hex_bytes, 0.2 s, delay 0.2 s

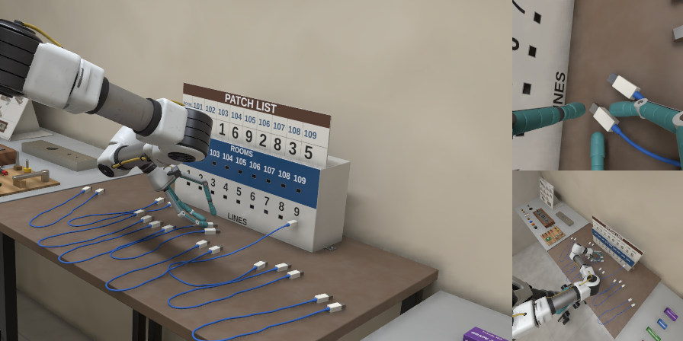R -91 619 1668, 69 71 15, -69 71 -15, 30, tips 0 -22 200, 18 11 200, -19 11 200. Base. Camera 646, 2 28 96, 100 -7 0

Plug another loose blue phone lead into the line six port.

80180A80A800800800D46800800800800800800800800800800800800
